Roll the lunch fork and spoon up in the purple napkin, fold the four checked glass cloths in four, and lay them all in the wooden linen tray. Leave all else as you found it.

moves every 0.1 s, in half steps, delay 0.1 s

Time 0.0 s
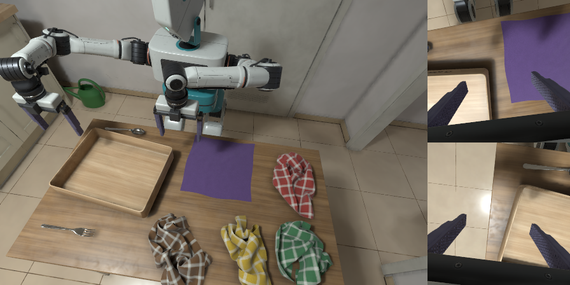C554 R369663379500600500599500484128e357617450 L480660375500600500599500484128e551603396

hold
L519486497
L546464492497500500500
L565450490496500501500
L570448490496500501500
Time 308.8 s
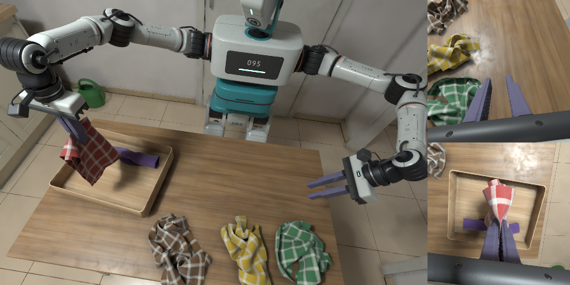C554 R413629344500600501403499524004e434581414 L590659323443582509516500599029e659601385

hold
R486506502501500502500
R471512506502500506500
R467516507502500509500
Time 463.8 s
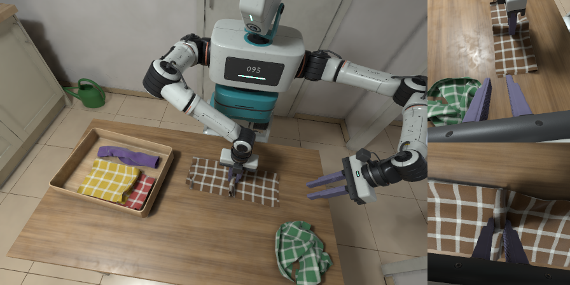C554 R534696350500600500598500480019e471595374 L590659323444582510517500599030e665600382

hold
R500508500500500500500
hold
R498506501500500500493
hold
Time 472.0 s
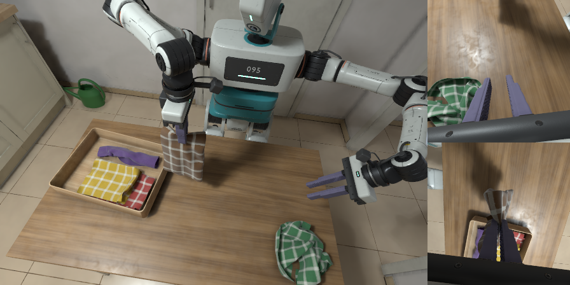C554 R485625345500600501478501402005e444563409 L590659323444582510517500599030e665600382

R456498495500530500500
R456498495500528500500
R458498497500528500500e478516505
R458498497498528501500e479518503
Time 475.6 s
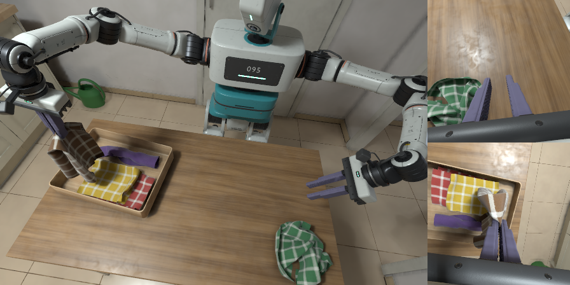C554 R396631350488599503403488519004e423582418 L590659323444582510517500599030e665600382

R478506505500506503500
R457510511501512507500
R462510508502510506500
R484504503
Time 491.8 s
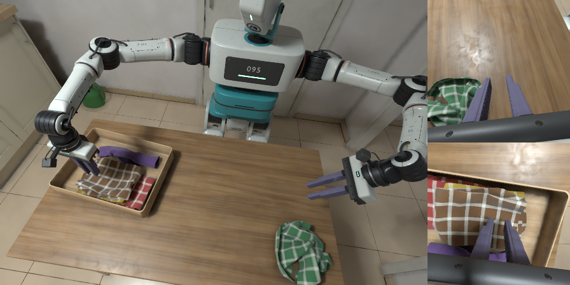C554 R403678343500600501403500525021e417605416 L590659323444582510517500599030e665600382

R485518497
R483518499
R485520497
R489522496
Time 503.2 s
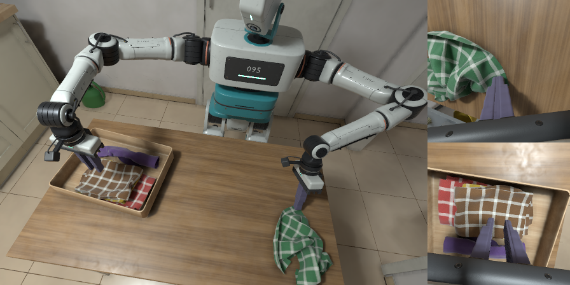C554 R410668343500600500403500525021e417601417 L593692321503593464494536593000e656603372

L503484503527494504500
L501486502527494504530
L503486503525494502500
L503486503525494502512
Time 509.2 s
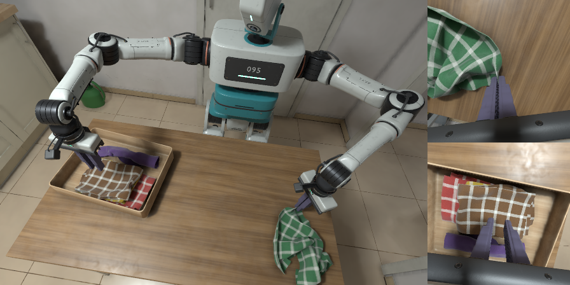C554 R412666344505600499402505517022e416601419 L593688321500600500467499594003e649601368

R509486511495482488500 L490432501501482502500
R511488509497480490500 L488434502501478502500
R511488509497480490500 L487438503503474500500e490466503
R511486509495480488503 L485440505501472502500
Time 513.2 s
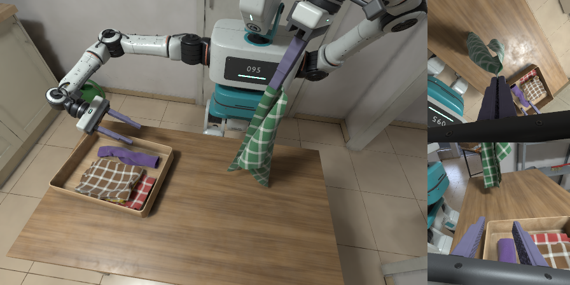C554 R441655372590540481471521407055e410615452 L542578355476596487442475423003e618548394

R517504517484494487500 L455464533505472509500
R519502516484494487503 L455464536505472509500e463482534
R519502516484494485500 L455466536505474509500
R517502517483494486500 L453466535503474510500
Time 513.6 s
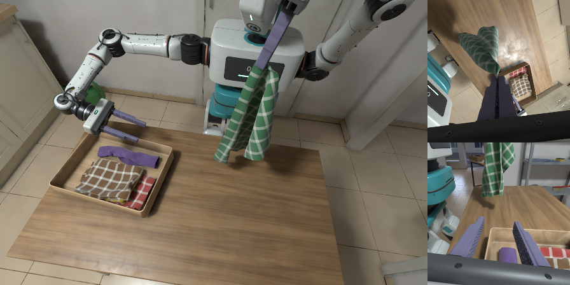C554 R446656375595526481478510403058e410616454 L531569363472595485463475410003e608543402

R517502517484492487500 L453466535503472510500
R516502515484494487500 L459466532505474509500
R509502508491496492500 L474480519505486506500
R503500503497498497503 L491494505503496503500
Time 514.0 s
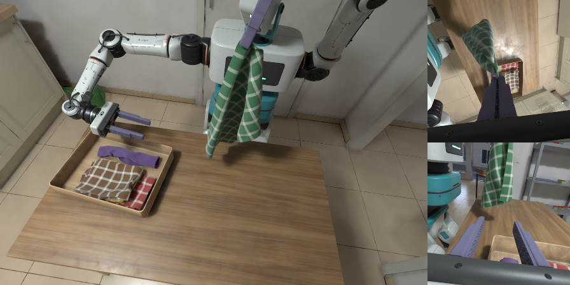C554 R449656379597514483483500402058e410616454 L522562370469593482483476404003e600541406

hold
hold
hold
hold
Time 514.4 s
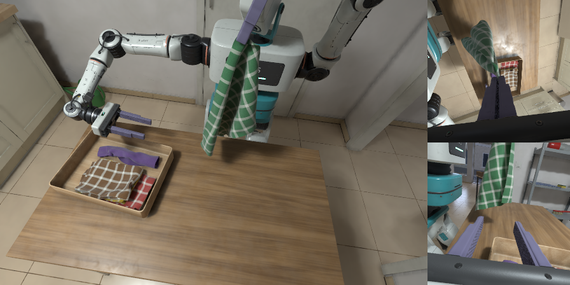C554 R449656379598514484483500401061e410616453 L521562370468593483484477404003e600541406

hold
L500500500
hold
hold
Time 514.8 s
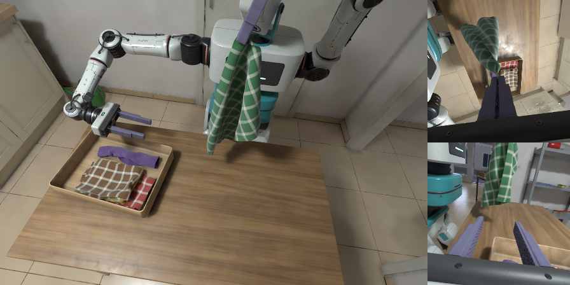C554 R449656379598514484483500401061e410616453 L521562370468593483484477404003e600541406

hold
hold
hold
hold
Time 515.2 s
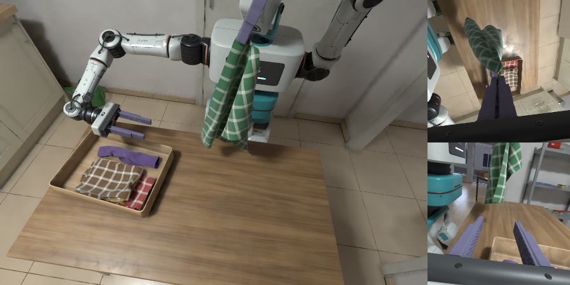C554 R449656379598514484483500401061e410616453 L521562370468593483484477404003e600541406

hold
hold
hold
hold
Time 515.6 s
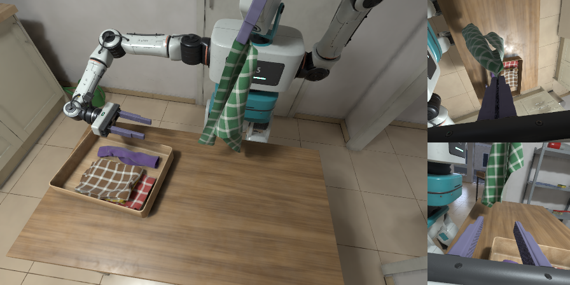C554 R449656379598514484483500401061e410616453 L521562370468593483484477404003e600541406

hold
hold
hold
hold
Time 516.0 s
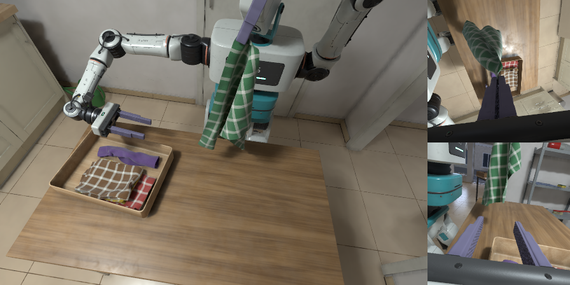C554 R449656379598514484483500401061e410616453 L521562370468593483484477404003e600541406

hold
hold
hold
hold
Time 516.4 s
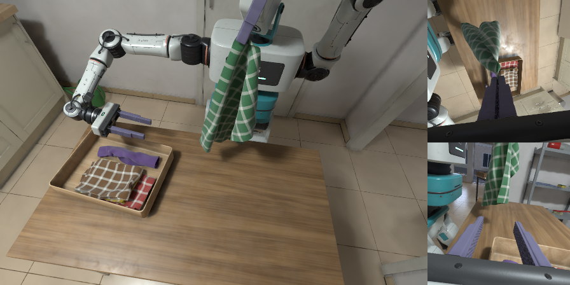C554 R449656379598514484483500401061e410616453 L521562370468593483484477404003e600541406

hold
hold
hold
hold
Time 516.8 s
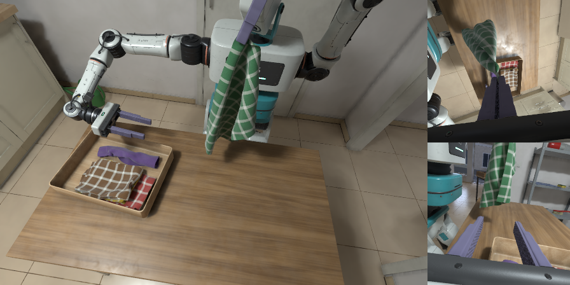C554 R449656379598514484483500401061e410616453 L521562370468593483484477404003e600541406

hold
hold
hold
hold
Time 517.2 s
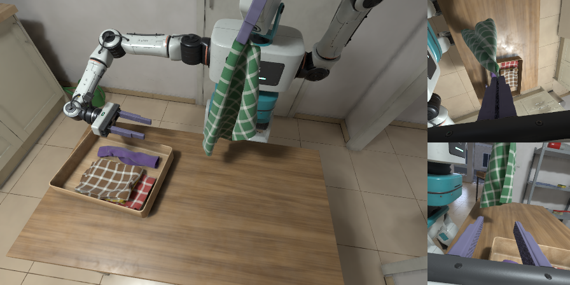C554 R449656379598514484483500401061e410616453 L521562370468593483484477404003e600541406

hold
hold
hold
hold
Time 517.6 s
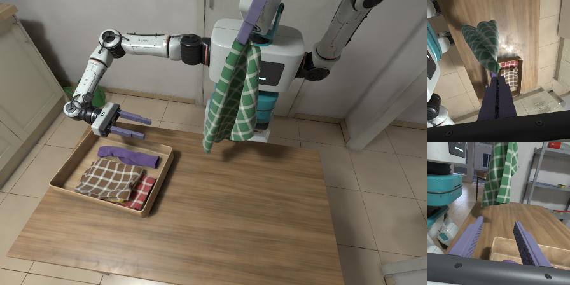C554 R449656379598514484483500401061e410616453 L521562370468593483484477404003e600541406

hold
hold
hold
hold
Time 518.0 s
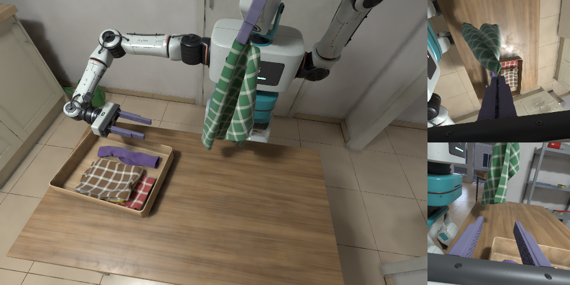C554 R449656379598514484483500401061e410616453 L521562370468593483484477404003e600541406

hold
hold
hold
hold
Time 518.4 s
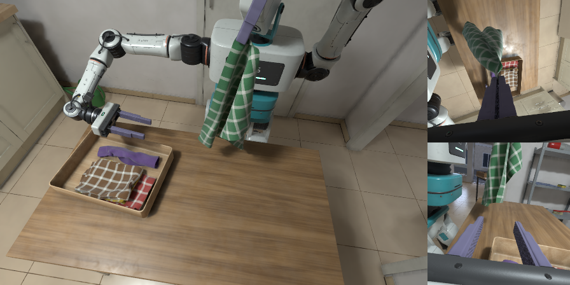C554 R449656379598514484483500401061e410616453 L521562370468593483484477404003e600541406

hold
hold
hold
hold
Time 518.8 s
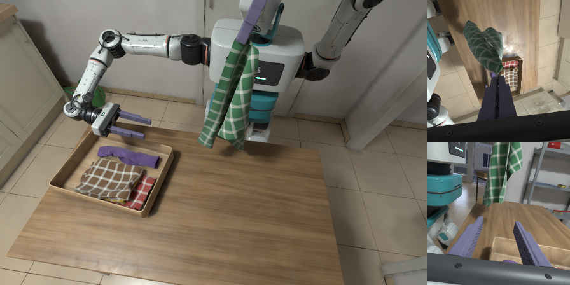C554 R449656379598514484483500401061e410616453 L521562370468593483484477404003e600541406

hold
hold
hold
hold
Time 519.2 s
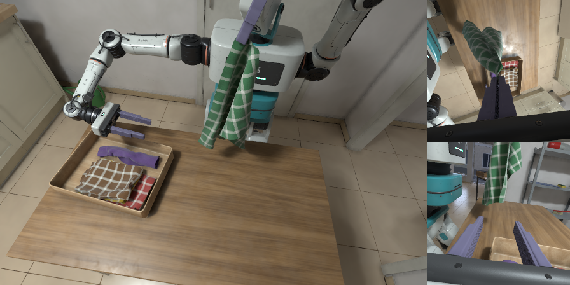C554 R449656379598514484483500401061e410616453 L521562370468593483484477404003e600541406

hold
hold
hold
hold
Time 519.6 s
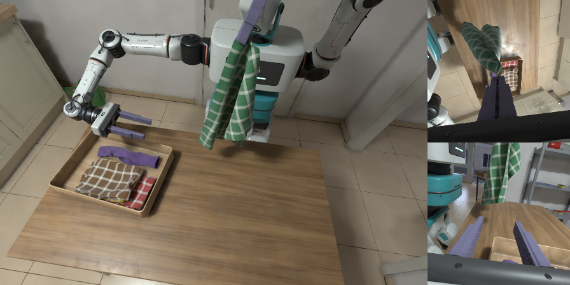C554 R449656379598514484483500401061e410616453 L521562370468593483484477404003e600541406

hold
hold
hold
hold
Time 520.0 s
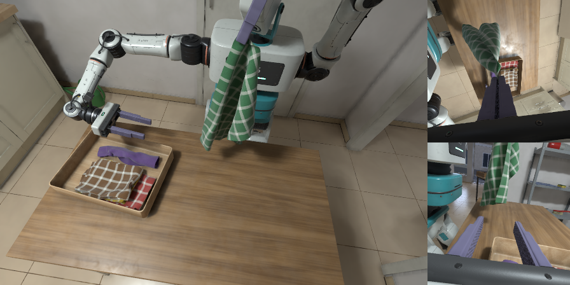C554 R449656379598514484483500401061e410616453 L521562370468593483484477404003e600541406

hold
hold
hold
hold
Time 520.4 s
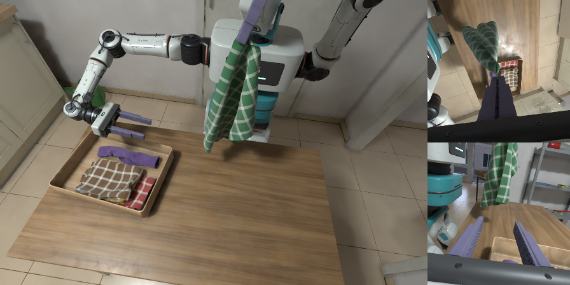C554 R449656379598514484483500401061e410616453 L521562370468593483484477404003e600541406

hold
hold
hold
hold
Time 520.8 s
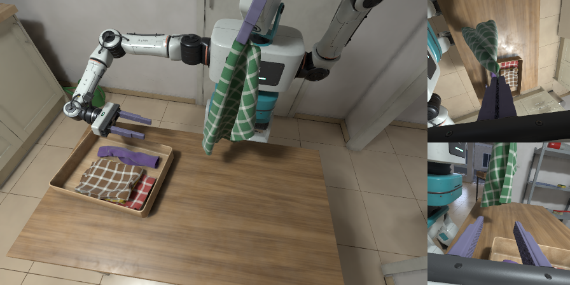C554 R449656379598514484483500401061e410616453 L521562370468593483484477404003e600541406

hold
hold
hold
hold
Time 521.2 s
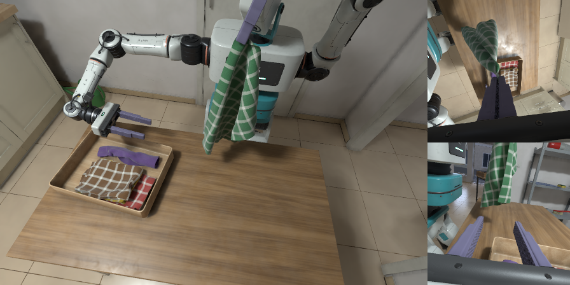C554 R449656379598514484483500401061e410616453 L521562370468593483484477404003e600541406

hold
hold
hold
hold
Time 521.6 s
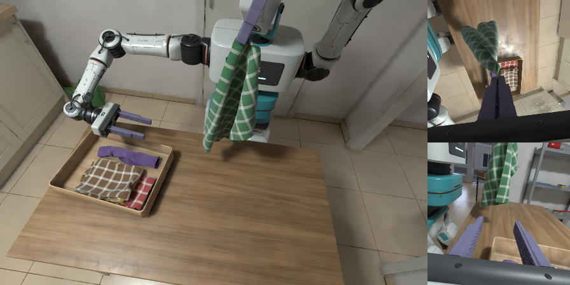C554 R449656379598514484483500401061e410616453 L521562370468593483484477404003e600541406

hold
hold
hold
hold
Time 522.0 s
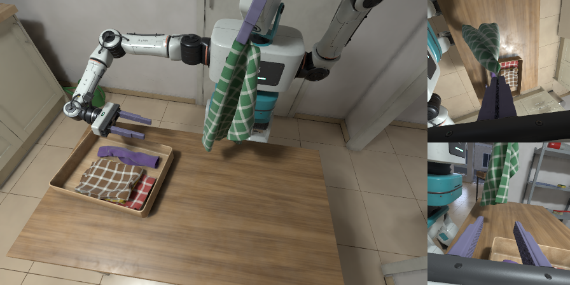C554 R449656379598514484483500401061e410616453 L521562370468593483484477404003e600541406

hold
hold
hold
hold
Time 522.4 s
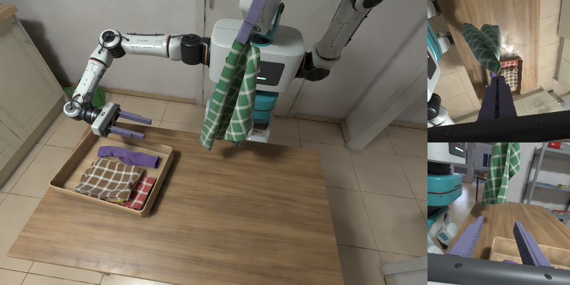C554 R449656379598514484483500401061e410616453 L521562370468593483484477404003e600541406

hold
hold
hold
hold
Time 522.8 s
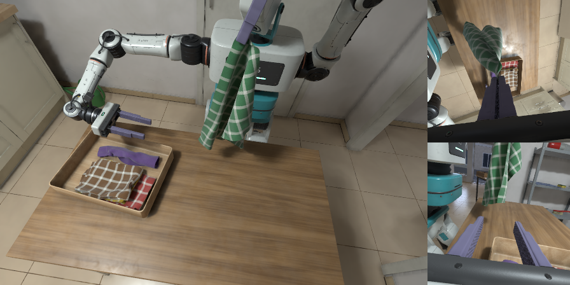C554 R449656379598514484483500401061e410616453 L521562370468593483484477404003e600541406

hold
hold
hold
hold
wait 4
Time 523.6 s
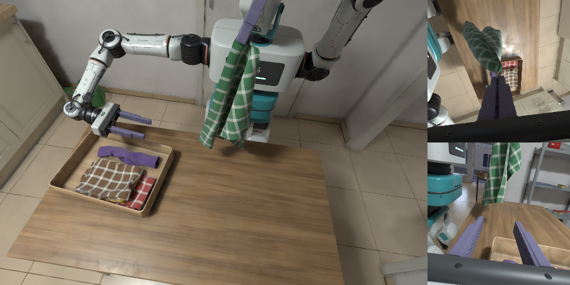C554 R449656379598514484483500401061e410616453 L521562370468593483484477404003e600541406

hold
hold
hold
hold
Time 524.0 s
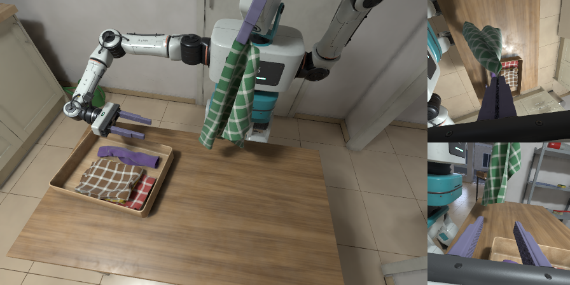C554 R449656379598514484483500401061e410616453 L521562370468593483484477404003e600541406

hold
hold
hold
hold
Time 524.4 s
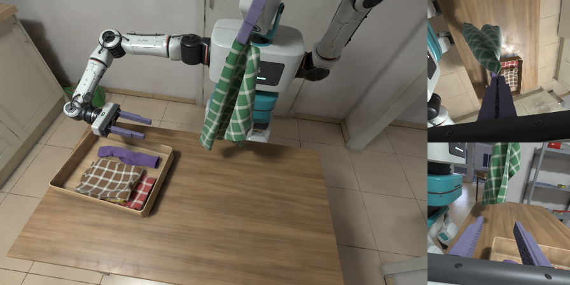C554 R449656379598514484483500401061e410616453 L521562370468593483484477404003e600541406

hold
hold
hold
hold
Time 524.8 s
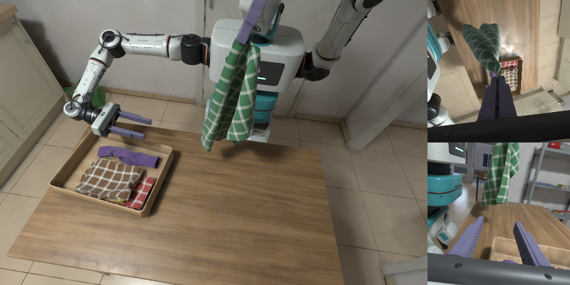C554 R449656379598514484483500401061e410616453 L521562370468593483484477404003e600541406

hold
hold
hold
hold
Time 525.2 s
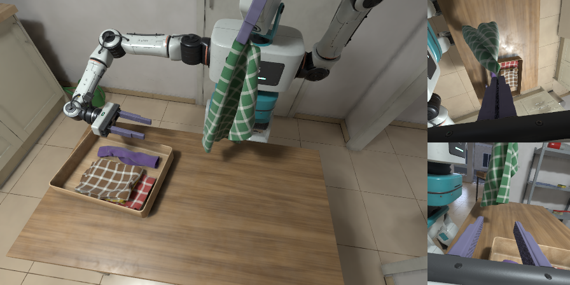C554 R449656379598514484483500401061e410616453 L521562370468593483484477404003e600541406

hold
hold
hold
hold
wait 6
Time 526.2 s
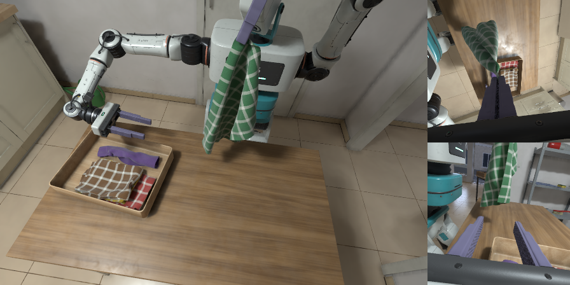C554 R449656379598514484483500401061e410616453 L521562370468593483484477404003e600541406

hold
hold
hold
hold
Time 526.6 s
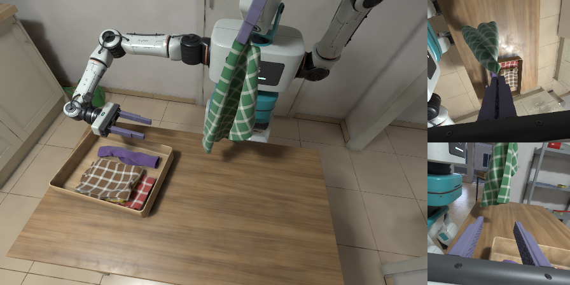C554 R449656379598514484483500401061e410616453 L521562370468593483484477404003e600541406

hold
hold
hold
hold
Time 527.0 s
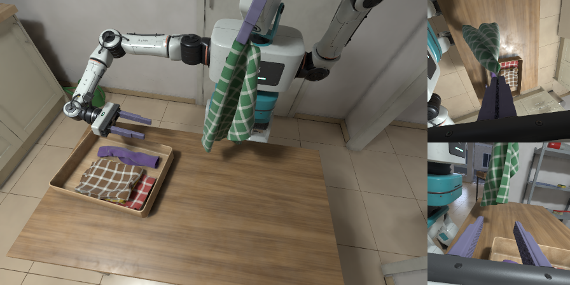C554 R449656379598514484483500401061e410616453 L521562370468593483484477404003e600541406

hold
hold
hold
hold
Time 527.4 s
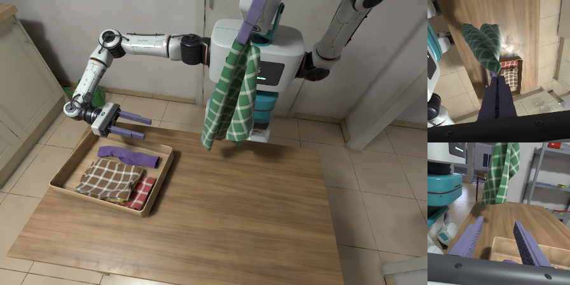C554 R449656379598514484483500401061e410616453 L521562370468593483484477404003e600541406

hold
hold
hold
hold
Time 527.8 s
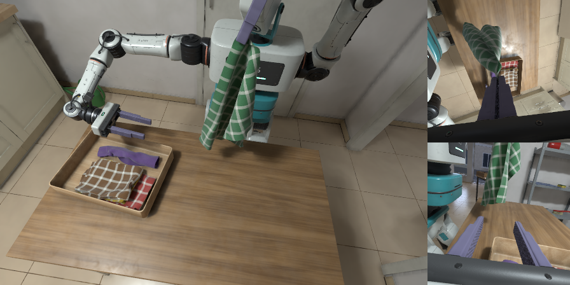C554 R449656379598514484483500401061e410616453 L521562370468593483484477404003e600541406

hold
hold
hold
hold
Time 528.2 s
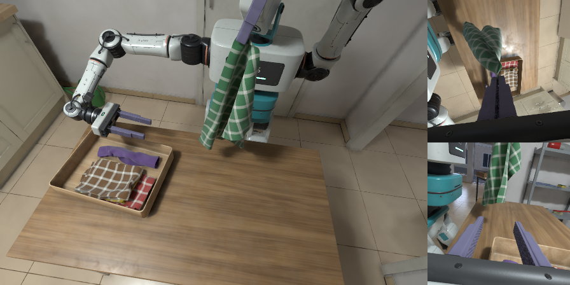C554 R449656379598514484483500401061e410616453 L521562370468593483484477404003e600541406

hold
hold
hold
hold
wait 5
